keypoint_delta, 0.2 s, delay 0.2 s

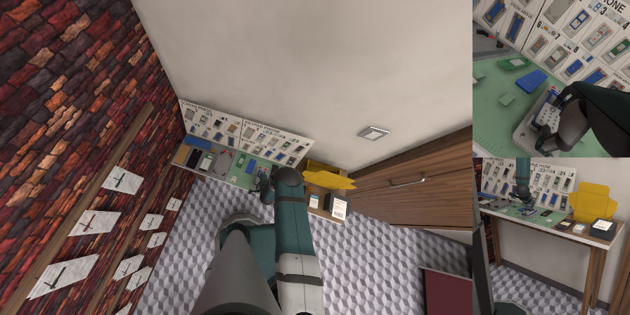R 153 1062 239, -16 98 11, 32 -5 95, 28, tips 17 18 107, 16 77 108, 7 44 64. Base. Head 85 69. Camera 1077, 0 93 36, 100 0 0

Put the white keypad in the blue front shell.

R500500500498501495502500505t499496503i499504504m500500500 E499500
